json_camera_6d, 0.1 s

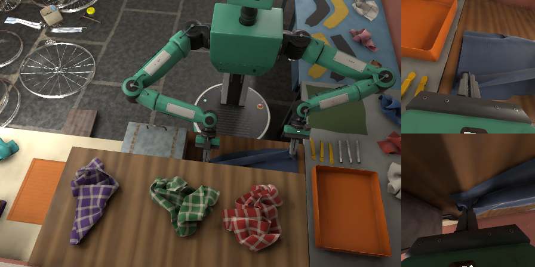R 25 132 1322, -9 96 27, 99 11 -8, 3. L 438 86 1330, -10 96 27, -99 -12 6, 4. Base. Camera 1277, -1 -47 -88
{"right": {"position": [0.025, 0.132, 1.322], "rotation": [0.106, -0.265, 0.958, 0.991, 0.113, -0.079], "gripper": 0.003}, "left": {"position": [0.438, 0.086, 1.330], "rotation": [-0.095, 0.262, -0.960, -0.990, -0.122, 0.064], "gripper": 0.004}, "base": [0.000, 0.000, 0.000]}

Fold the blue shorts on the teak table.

{"right": {"position": [0.022, 0.133, 1.299], "rotation": [0.110, -0.246, 0.963, 0.989, 0.120, -0.083], "gripper": 0.002}, "left": {"position": [0.436, 0.091, 1.291], "rotation": [-0.096, 0.252, -0.963, -0.990, -0.120, 0.068], "gripper": 0.002}, "base": [0.000, 0.000, 0.000]}
